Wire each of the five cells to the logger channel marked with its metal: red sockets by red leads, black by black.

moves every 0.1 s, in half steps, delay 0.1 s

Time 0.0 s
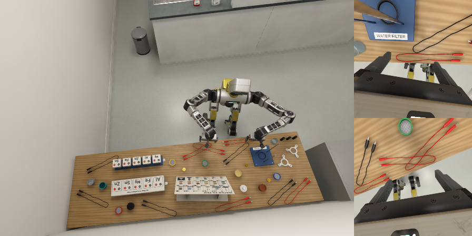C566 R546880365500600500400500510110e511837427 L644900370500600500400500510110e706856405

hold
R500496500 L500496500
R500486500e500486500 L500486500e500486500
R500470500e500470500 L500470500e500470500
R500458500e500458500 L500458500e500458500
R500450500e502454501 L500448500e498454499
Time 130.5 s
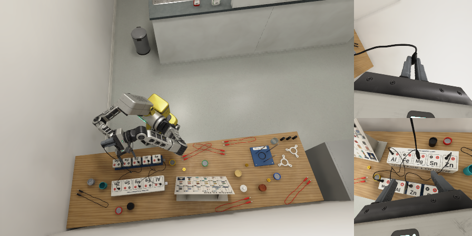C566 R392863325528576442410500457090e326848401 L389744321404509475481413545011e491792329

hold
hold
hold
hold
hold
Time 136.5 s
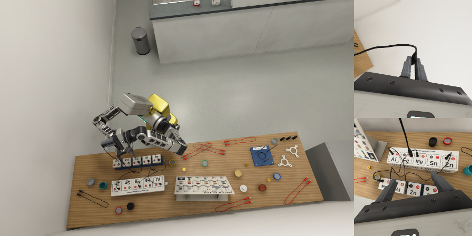C566 R392863325528576442410500457090e326848401 L389744321404509475481413545011e491792329

hold
hold
hold
hold
hold
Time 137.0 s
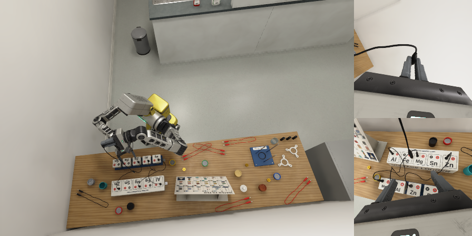C566 R392863325528576442410500457090e326848401 L389744321404509475481413545011e491792329

hold
hold
hold
hold
hold
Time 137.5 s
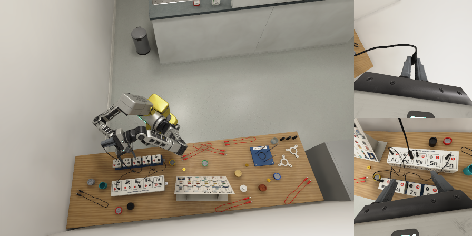C566 R392863325528576442410500457090e326848401 L389744321404509475481413545011e491792329

hold
hold
hold
hold
hold
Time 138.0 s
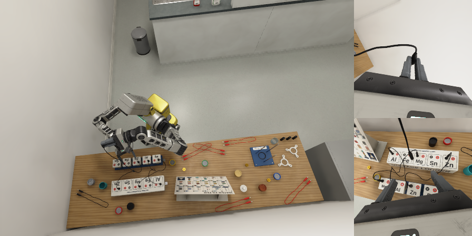C566 R392863325528576442410500457090e326848401 L389744321404509475481413545011e491792329

hold
hold
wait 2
R507510483499500502470
R514522466
R519528455499500504500
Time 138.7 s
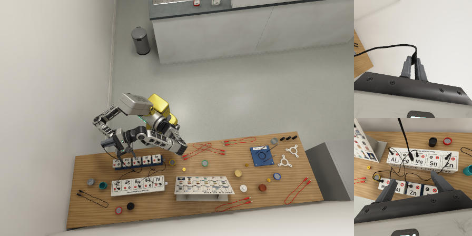C566 R393865322527577442410499456066e328849398 L389744321404509475481413545011e491792329

R520528452499500504480
R519522455499500504500
R517518461
R517510463
R516506465
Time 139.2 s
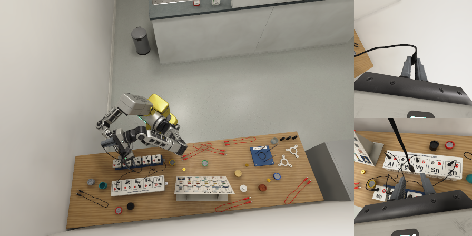C566 R398871311525577442410497456040e336850391 L389744321404509475481413545011e491792329

R514504466
R513504470
R509502482
R504500493
hold
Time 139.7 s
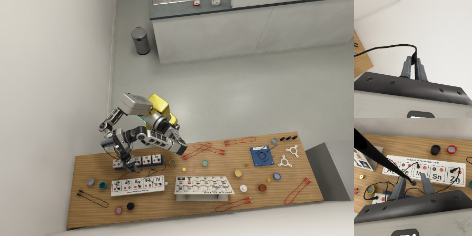C566 R401872304525577442410497456040e341850388 L389744321404509475481413545011e491792329

hold
hold
R496500505
R495498509500500500460
R496498507
hold
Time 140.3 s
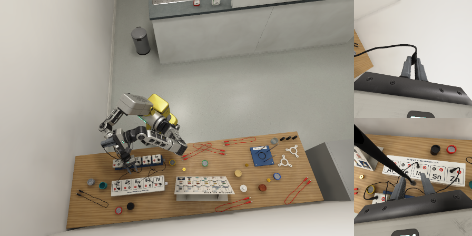C566 R400871305525577441410497457019e340850388 L389744321404509475481413545011e491792329

hold
hold
hold
R487494480500508500500 L495524480503498497500
R473484455501516498500 L492548460506498493500
R459476432501524496500 L495556438511496491500
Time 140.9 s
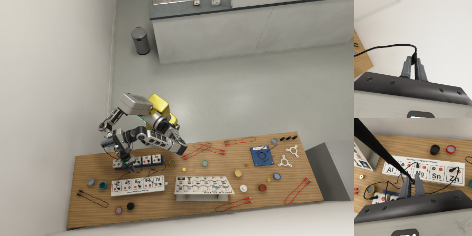C566 R398870302523577441408497460011e342849387 L388747319404511474479412543011e491794327

R451476422501530498500 L499552429515494485500
R447484416501532498500 L506558427520492481500
R449502417501530498500 L515566433522492479500
R460530435501524498500 L534574452525492478500
R473556457498518499500 L553580475527492477500e534520499
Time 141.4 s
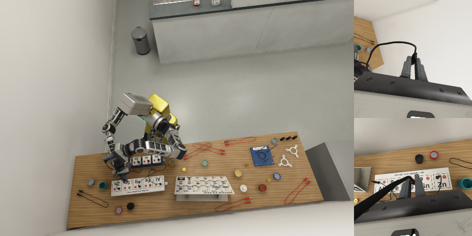C566 R386868282510578438401500484011e354844380 L390763301408529472463411527011e491799323

R486574477498510499500e512530495 L567586498525492476500
R494580490e502536501 L574592511525494476500
R499582498e499540502 L571596514522496479500
R498580499e499538504 L561596513519496483500
R499570502e501536502 L545582511514498487500
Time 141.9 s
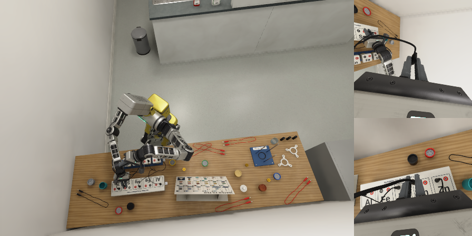C566 R383888277506577437400500490011e356854380 L408787301418552476445416505011e505809323

R499556502e503532503 L531564509511498491500
R500532500e504516501 L513536504
L504512501
hold
hold
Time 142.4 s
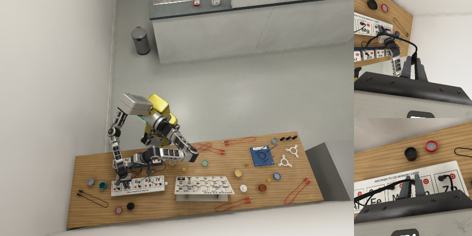C566 R383897277506577437400500490011e356858381 L413798302421558479441419499011e510814323

hold
hold
hold
hold
hold
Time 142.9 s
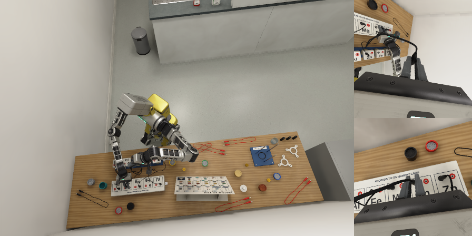C566 R383897277506577437400500490011e356857380 L413798302421558479441419499011e510814323

R500512500
R500524500
R501528498
R501522498
R500516500
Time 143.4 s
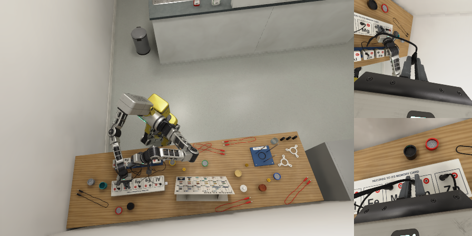C566 R383902277506577437400500490011e357860381 L413798302421558479441419499011e510814323

R500514500
R500514500
R502514501
hold
hold
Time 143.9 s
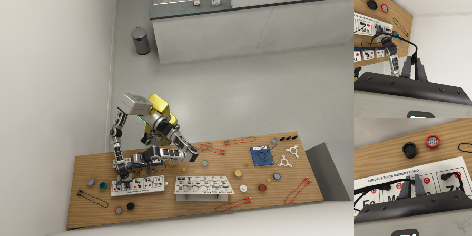C566 R383905277506577436400500490011e358861381 L413798302421558479441419499011e510814323

hold
R499506502
R499510502
R499518504
R499524504
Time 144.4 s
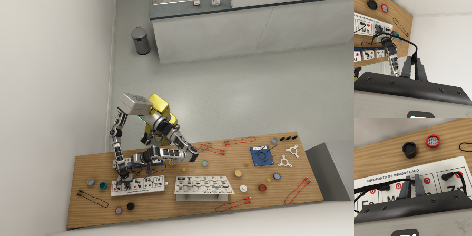C566 R383906277506577436400500490011e358862381 L413798302421558479441419499011e510814323

R499528504
R498528506
R498526506
R498520506
hold
hold
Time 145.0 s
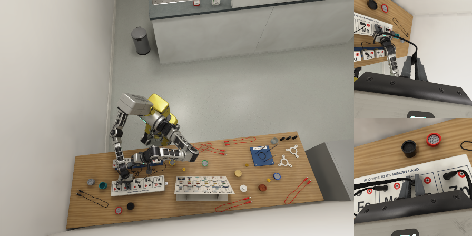C566 R383909277506576435401500490011e358864381 L413798302421558478441419499011e510814323

hold
R499510504 L500500500
R499502502504500499512
R499500502
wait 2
R499494502
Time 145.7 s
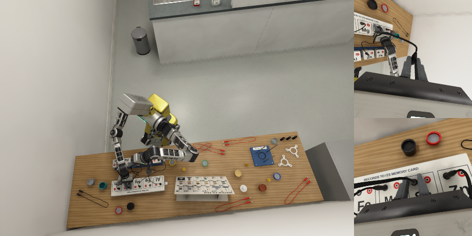C566 R383909277507577437401500490023e358863381 L413798303421558479441419499011e510814323

R498478514 L500500500
R497458526
R496438530e455474512
R496422528e460462508
R494402527e465452507
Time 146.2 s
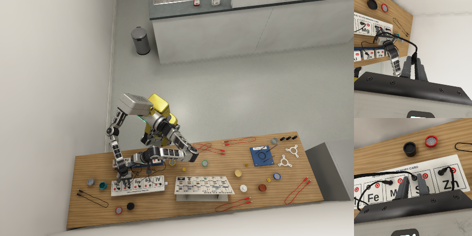C566 R382896283507577436400500490023e349858384 L413798302421558479441419499011e510814323

R489388530500502500500e466446509 L498504501498500499500
R472392546500508500500 L483522508491498493500
R453408564502516501500 L465546513483496487500
R431430582502522501500 L446568520474494480500
R419448594500526500500 L437582524472494475500
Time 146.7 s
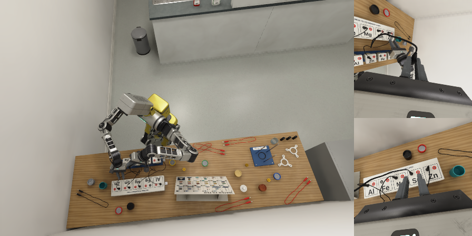C566 R373870297500577436400500500023e336847391 L407807305427561470434425507011e507812322

R413460600500530500500e424482572 L435586525470494475500
R411462602500530500500 L435584525470494475500e442452498
R411462602502530499500 L437584526470494475500e427442502
R411462602502530499500 L437582526470494475500e410440504
R409466601502532501500 L435584525470494475500e392446509
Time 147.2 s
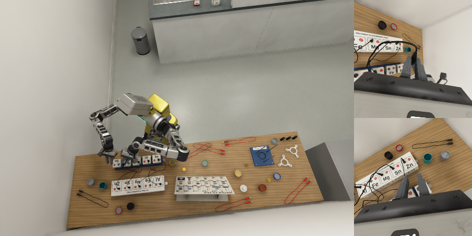C566 R350859324483577438404500527023e318842412 L389829312444565448418446521011e489799322

R408464603500532500500 L435582525467494476500e373450514
R410464604500530500500 L437582526467494476500e360460523
R410462604502530501500 L436580528470494475500
R413464602502530499500 L435580525470492475500
R416464599501530498500 L435580525470494475500
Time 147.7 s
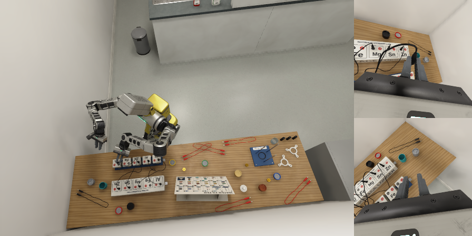C566 R327849352467577445415500552023e310839436 L372851319463557427407474527011e452791329

R429470584500524500500 L436582528469494477500
R447478562502518501500 L440582527471494477500
R470490531502510501500 L450582521476496481500
R489496509 L462582516483498485500e412566531
L478584510490498491500e439584495
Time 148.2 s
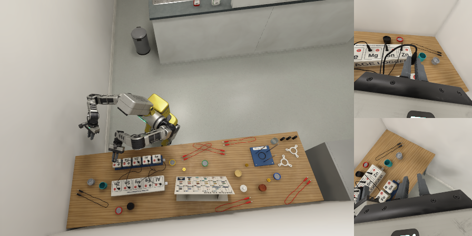C566 R316844366460577451422500563023e309838448 L358873325476544413403498525011e419804342

L488586505495500496500e457590477
L496578501e473574478
L500562500e482562482
L501536502500500500500e494540486
Le498518493
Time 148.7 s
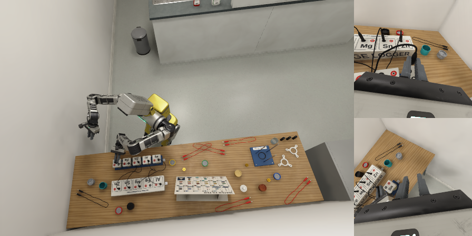C566 R316845365460577451423500563023e309838448 L356890325477542412403500525011e411822337

L500500500
hold
hold
L500512500
L500524500
L500526500
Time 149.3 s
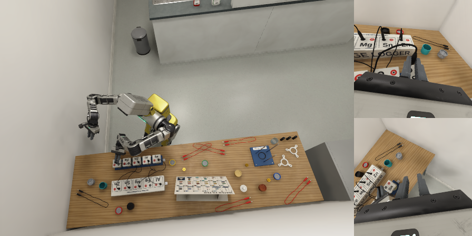C566 R316844365460577451422500563023e309838448 L357892325477542412403500525011e411824337

L499522502
L499518502
L500514500e500520492
L500512500e504524485
L500512500e501524490
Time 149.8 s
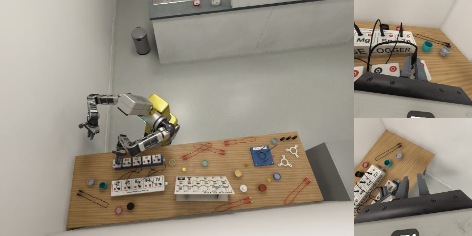C566 R316845366460577451423500563023e309838448 L356897326477542412403500525011e410829336

L500508500e499512498
Le501504498
hold
hold
L500506500
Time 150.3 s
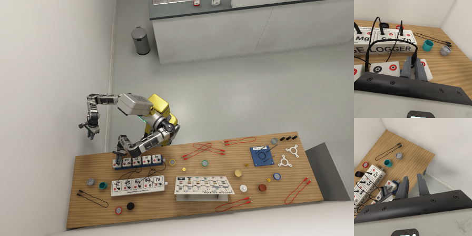C566 R316844365460577451422500563023e309838448 L356898325477542412403500525011e410830335

L500510500
L500518500
L500524500
L499526502
L499528502
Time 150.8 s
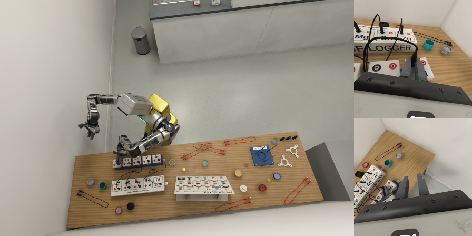C566 R316844366460577451422500563023e309838448 L356901326477541412403500525011e409833336

L499528502
hold
hold
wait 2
L500512500
L500504500507502498512
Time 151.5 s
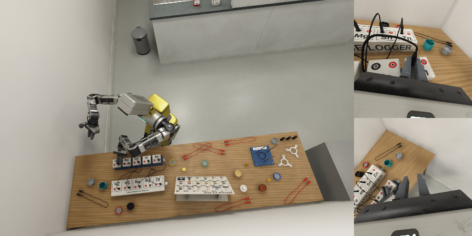C566 R316844366460577451422500563023e309838448 L356902326477540411403500525011e409833336

L500502500
hold
L500498500
L501496504
L505484520
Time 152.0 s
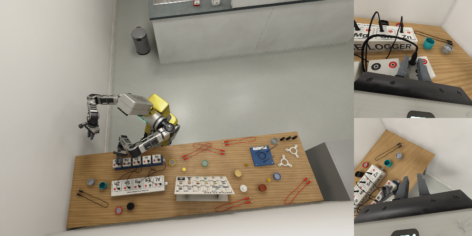C566 R316844365460577451422500563023e309838448 L357902326477542412403500525023e409832336

L510468538
L509440536
L507416521
L508394502
L516382488
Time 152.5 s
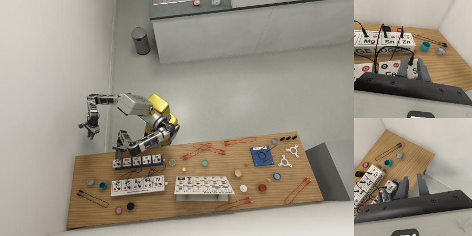C566 R316844365460577451422500563023e309838448 L359884332477542412403500525023e412821336

L539386465e568406482
L561400445e589410471
L580420429e610430458
L591434420
L595440415
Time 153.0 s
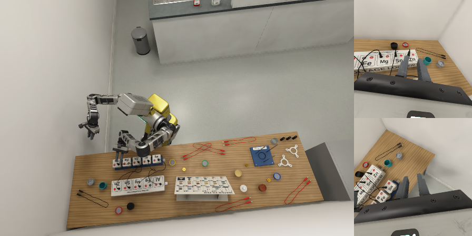C566 R316845365460577451422500563023e309838448 L375859317477542413403500526023e438801327

L595440415
L594442417e650498463
L591444420e647514473
L577454433
L555466451
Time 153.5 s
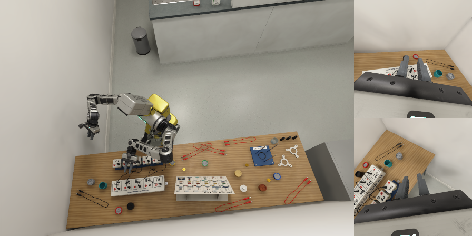C566 R316844365460577451422500563023e309838448 L399844296477542413403500526023e476800318

L528482475
L509494490
hold
L500500500
hold
B497500506
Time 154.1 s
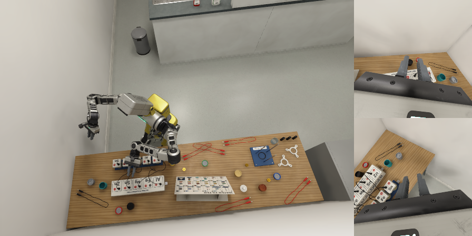C566 R316844365460577451422500563023e309838448 L403842293477542412403500525023e482802318

B493500517
B489500530
L504500501 B485499541
R502500499 L502500499 B481499552
B478499561
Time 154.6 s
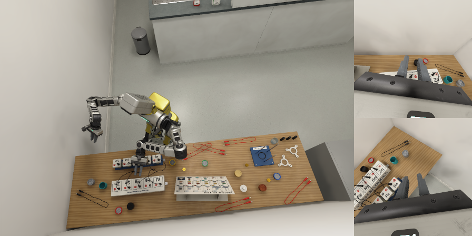C566 R327845357466577446416500553023e311838438 L422842295488542410401500514023e498802330

L504498501 B475499568
R501500498 B473498574
B472498577
B472498579
R500500500 B472498578
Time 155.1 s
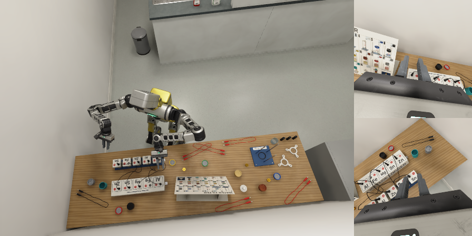C566 R357845342482577439404500529023e319838416 L465842309512542410401500486023e528802362

B472498576
B474498571
B476498565
B479499557
B483499547
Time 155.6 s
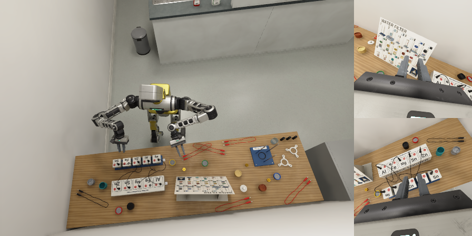C566 R387844337498577436400500504023e332838398 L500842332534542416407500462023e548802400

B487499536
R498502499 L497502497 B492500524
R496500501 B496500512
L499500498 B499500509
B500500516
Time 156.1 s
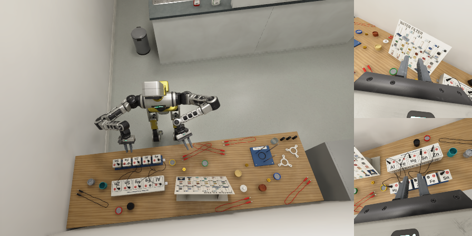C566 R396844336503577436400500495023e336838393 L510842340541542419411500454023e551802412

B500500523
B500500519
L500500500
hold
hold
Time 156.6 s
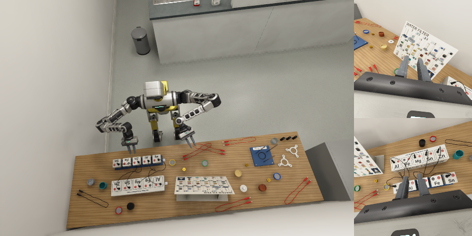C566 R402844334506577437400500491023e340838388 L515842343545542421413500450023e553802417

hold
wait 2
L507504498502498501500
L518510495507492504500
L531518492513488506500
L543526489516484509500
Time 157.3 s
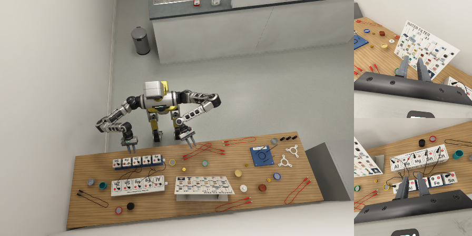C566 R402844334506577437400500491023e339838388 L517843343547546425415500447023e554803417

L555534489521478512500
L565544491527474514500
L572552495532472518500e519532493
L579560500535470522500e523540494
L585568507538466527500
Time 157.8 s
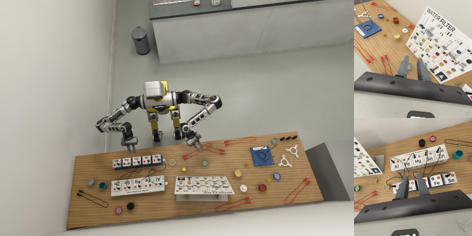C566 R402844334506577437400500491023e339838388 L534855340554568450429505430023e559810415

L587574516539466532500
L587578525538466536500
L585580530537466539500
L583580538534464543500
L579576543531464544500
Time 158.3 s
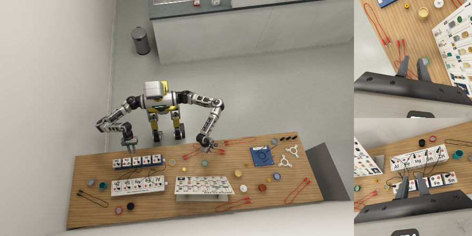C566 R402844334506577437400500491023e339838388 L557875346536593493450513414023e565822416

L578572549526464547500
L573568550518466547500e518536516
L573560552513466543500
L571552551508466540500
L569546551502464538500
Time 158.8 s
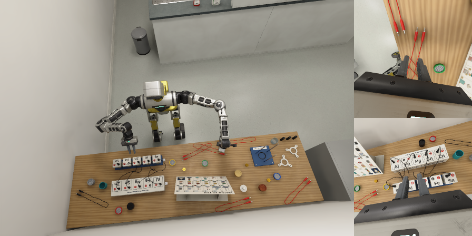C566 R402844334506577437400500491023e339838388 L577893359493598517474515405023e570832421

L569538551497466532500
L565530550493470525500
L562524547490472520500e512520522
L557518541489474516500e510516517
L552514538490478512500e506516516
